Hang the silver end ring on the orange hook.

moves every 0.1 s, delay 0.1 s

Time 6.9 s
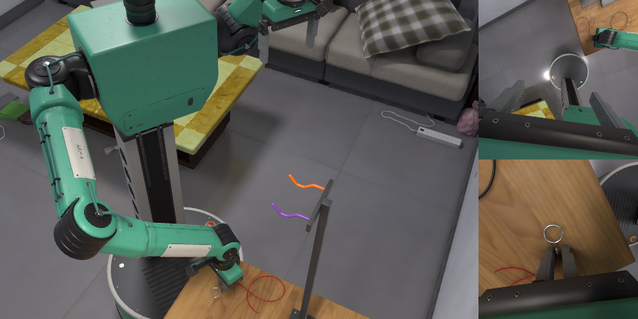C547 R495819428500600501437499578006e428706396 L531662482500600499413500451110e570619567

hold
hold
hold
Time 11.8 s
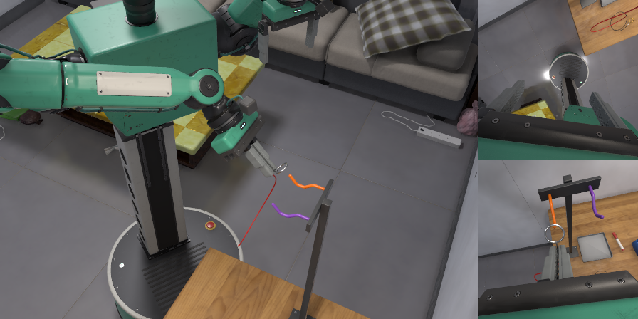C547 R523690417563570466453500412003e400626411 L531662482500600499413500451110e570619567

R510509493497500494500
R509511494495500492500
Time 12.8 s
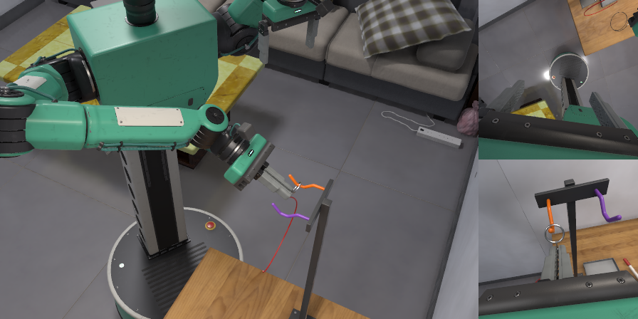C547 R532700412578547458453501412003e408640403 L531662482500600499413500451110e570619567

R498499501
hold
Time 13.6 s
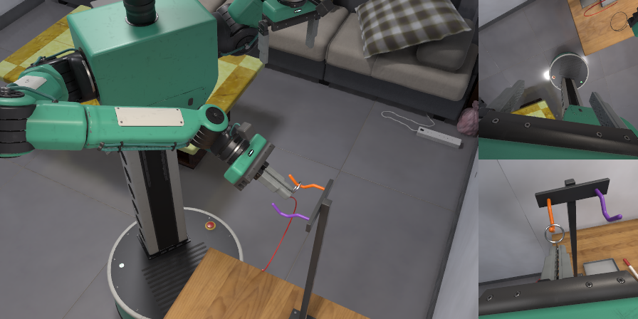C547 R532700413578547458453500412003e408640402 L531662482500600499413500451110e570619567

hold
R498499501
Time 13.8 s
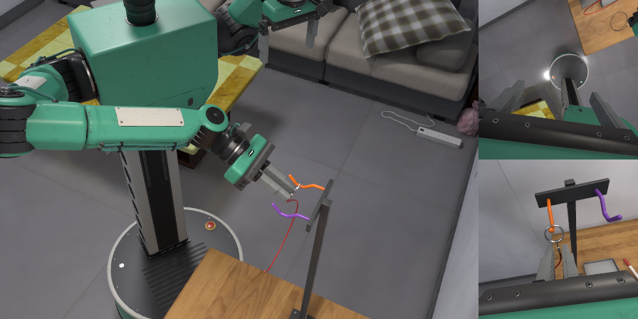C547 R532700412578547458453500412013e408640403 L531662482500600499413500451110e570619567

hold
hold
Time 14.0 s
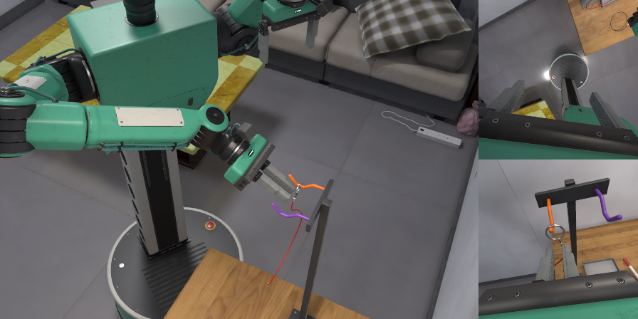C547 R532700412578547458453500412014e408640403 L531662482500600499413500451110e570619567

R496499502500500501500
R492499504501500502500
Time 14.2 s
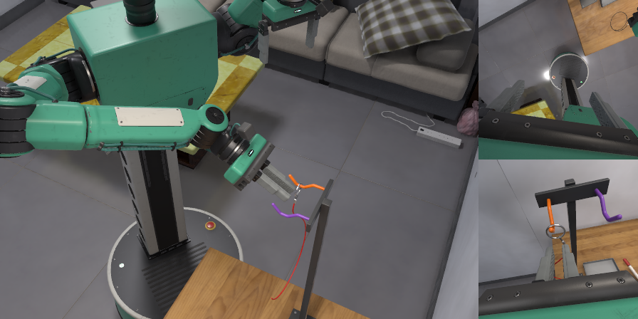C547 R531700413578547458453500412014e408640403 L531662482500600499413500451110e570619567

R486497507503500504500
R481496510504500507540
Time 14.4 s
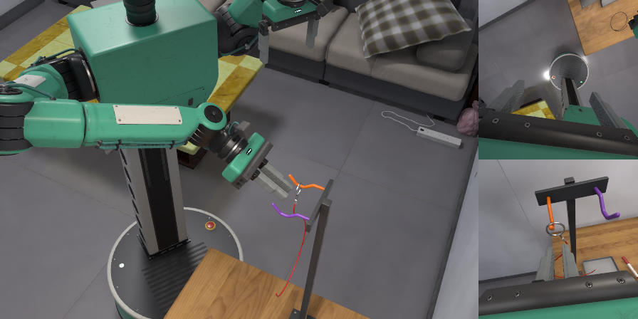C547 R530700413577549459453500412014e407639403 L531662482500600499413500451110e570619567

R476493514505500509540
R472490516506500511537
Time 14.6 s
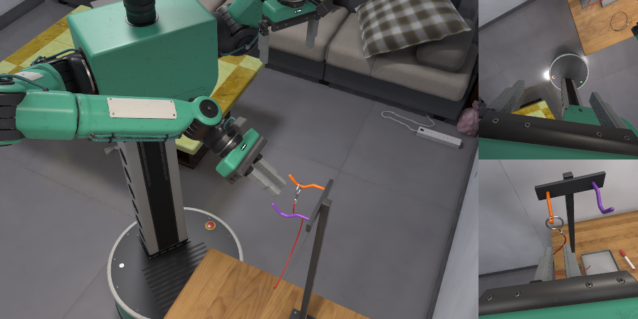C547 R527699415575554460453500412018e404636405 L531662482500600499413500451110e570619567

R469487517507500512500
R469486516507500512500
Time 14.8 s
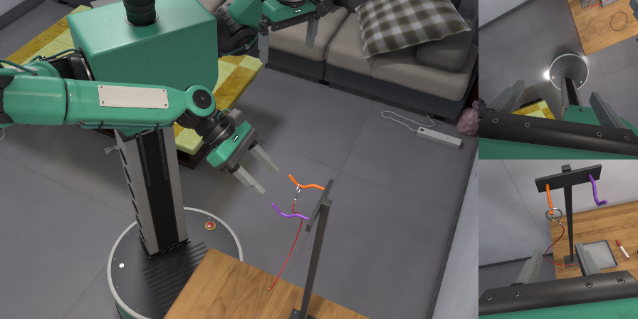C547 R521697418570561463453500412055e400631408 L531662482500600499413500451110e570619567

R473487514506500511500
R479490512505500509500e488488510
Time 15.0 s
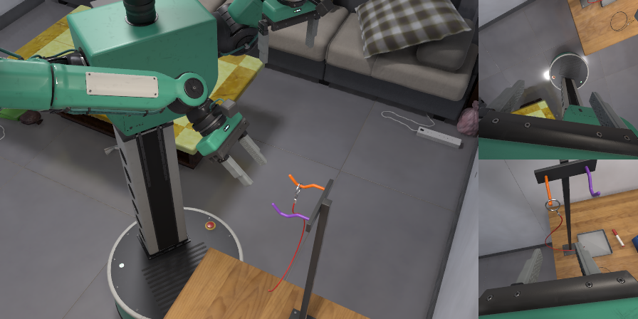C547 R513694422563570466453500412055e395626411 L531662482500600499413500451110e570619567

R485493509503500506500
R491495505502500504500
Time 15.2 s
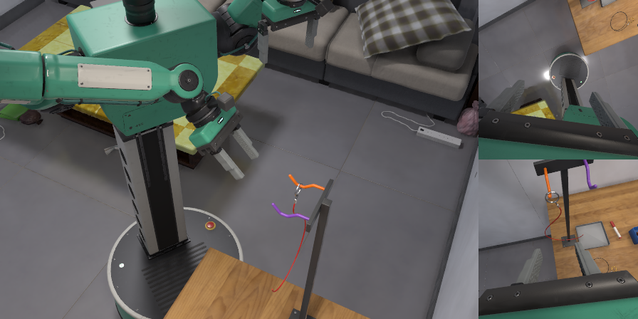C547 R509692424559575469453500412055e392623413 L531662482500600499413500451110e570619567

R495498503
R498499501
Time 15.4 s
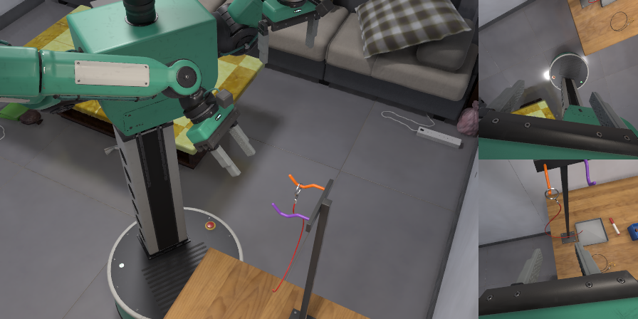C547 R508691425557576470453500412055e391622414 L531662482500600499413500451110e570619566

hold
hold
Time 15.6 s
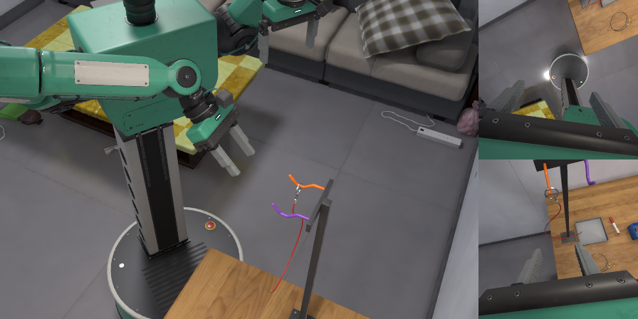C547 R508691425557577470453500412055e391622414 L531662482500600499413500451110e570619566

hold
hold
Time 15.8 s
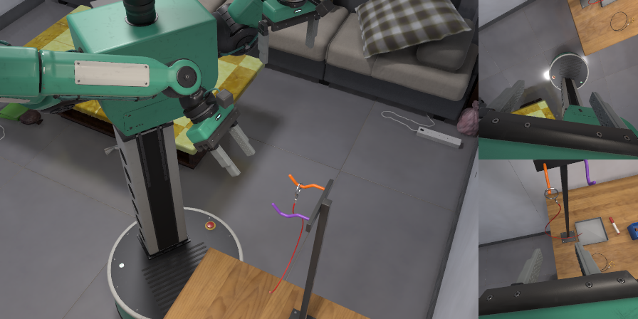C547 R508691425557577470453500412055e391622414 L531662482500600499413500451110e570619567

hold
hold
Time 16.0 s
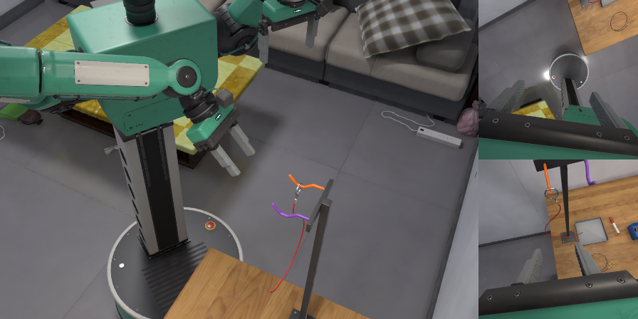C547 R508691425557577470453500412055e391622414 L531662482500600499413500451110e570619567

hold
hold
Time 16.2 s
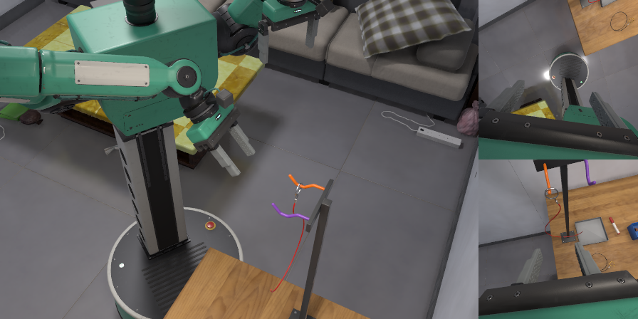C547 R508691425557577470453500412055e391622414 L531662482500600499413500451110e570619567

hold
hold
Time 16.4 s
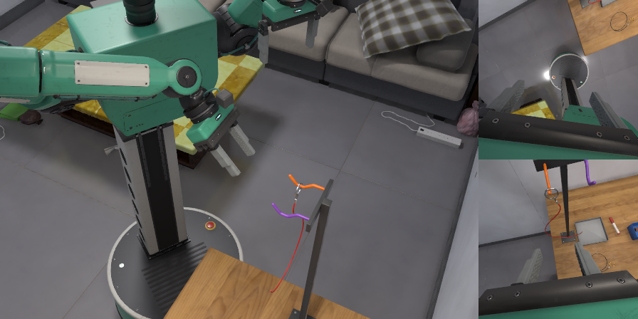C547 R508691425557577470453500412055e391622414 L531662482500600499413500451110e570619567

hold
hold
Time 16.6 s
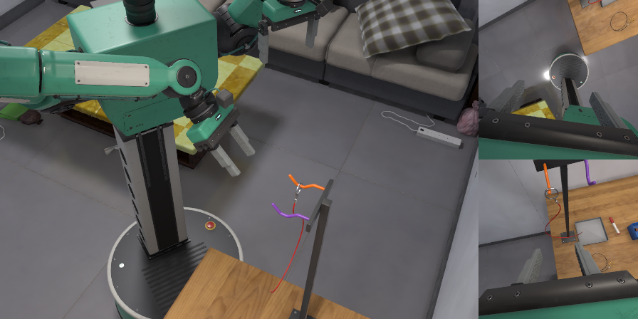C547 R508691425557577470453500412055e391622414 L531662482500600499413500451110e570619567

hold
hold
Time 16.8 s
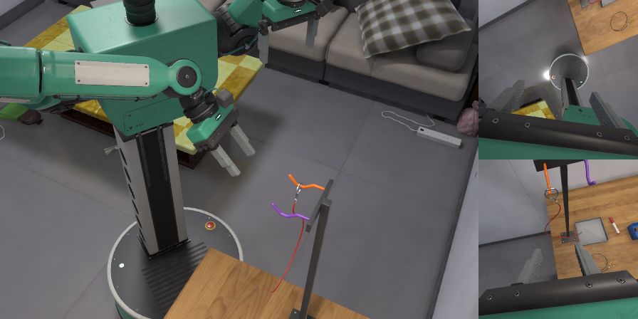C547 R508691425557577470453500412055e391622414 L531662482500600499413500451110e570619567

hold
hold
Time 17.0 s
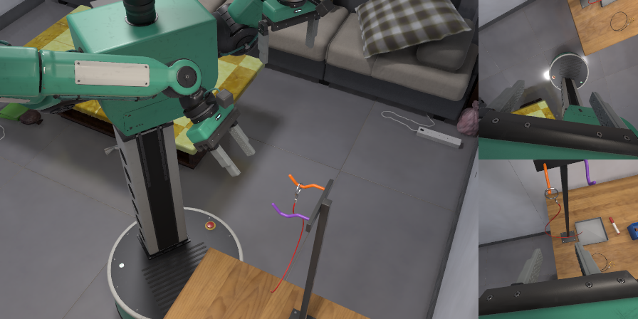C547 R508691425557577470453500412055e391622414 L531662482500600499413500451110e570619567

hold
hold
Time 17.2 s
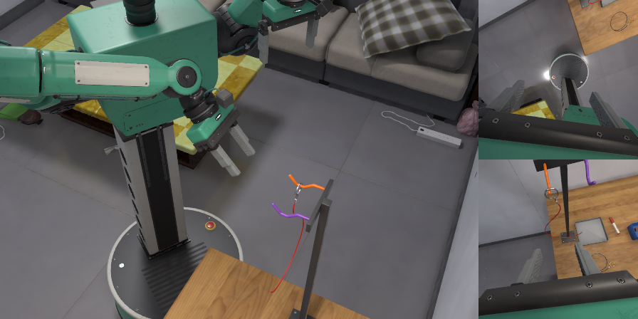C547 R508691425557577470453500412055e391622414 L531662482500600499413500451110e570619567

done
